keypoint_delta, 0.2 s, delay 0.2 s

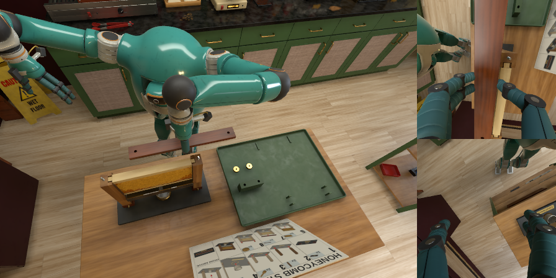R -513 535 491, 0 100 0, 98 0 -18, 126, tips 0 -75 146, 12 74 147, -12 74 147. L -50 547 325, -2 100 8, 27 8 -96, 33, tips 0 25 145, 12 -26 147, -12 -26 146. Base. Camera 1742, 5 85 53, 100 -6 0

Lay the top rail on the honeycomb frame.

R500500500500500500500500500i500500500m500500500 L421502442495500512503503483t500468484i500526490m500525490 B500500500
